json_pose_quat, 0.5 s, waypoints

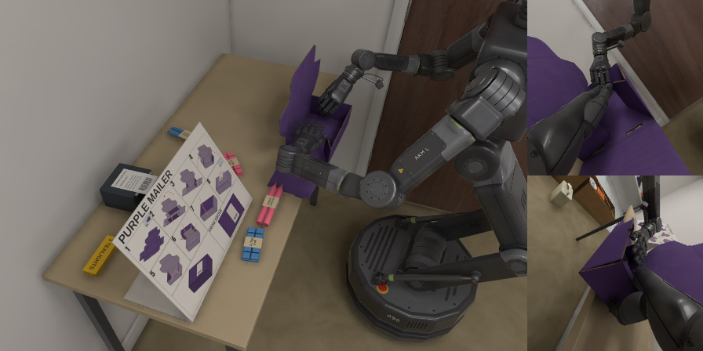R 487 -53 813, 46 8 -88, -9 100 5, 4, tips 16 41 122, 21 60 124, 5 60 125, -12 62 121, -28 63 109. L 456 157 785, 3 -46 -88, -7 88 -47, 27, tips 49 -106 74, 27 -143 97, 4 -153 102, -17 -145 97, -40 -123 85. Base. Camera 92 1179 1769, 33 -62 -71, -88 -48 1
{"right": {"position": [0.487, -0.053, 0.813], "rotation": [0.240, -0.035, 0.969, 0.035], "gripper": 0.004, "thumb": [0.016, 0.041, 0.122], "index": [0.021, 0.060, 0.124], "middle": [0.005, 0.060, 0.125], "ring": [-0.012, 0.062, 0.121], "little": [-0.028, 0.063, 0.109]}, "left": {"position": [0.456, 0.157, 0.785], "rotation": [0.006, -0.039, 0.970, -0.240], "gripper": 0.027, "thumb": [0.049, -0.106, 0.074], "index": [0.027, -0.143, 0.097], "middle": [0.004, -0.153, 0.102], "ring": [-0.017, -0.145, 0.097], "little": [-0.040, -0.123, 0.085]}, "base": [0.000, 0.000, 0.000]}

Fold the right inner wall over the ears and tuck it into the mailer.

{"right": {"position": [0.492, -0.053, 0.808], "rotation": [0.291, -0.030, 0.956, 0.037], "gripper": 0.000, "thumb": [0.015, 0.050, 0.119], "index": [0.021, 0.059, 0.124], "middle": [0.005, 0.052, 0.123], "ring": [-0.012, 0.061, 0.121], "little": [-0.027, 0.060, 0.109]}, "left": {"position": [0.454, 0.157, 0.777], "rotation": [0.000, -0.039, 0.971, -0.237], "gripper": 0.029, "thumb": [0.051, -0.104, 0.077], "middle": [0.004, -0.154, 0.102], "little": [-0.039, -0.123, 0.085]}}
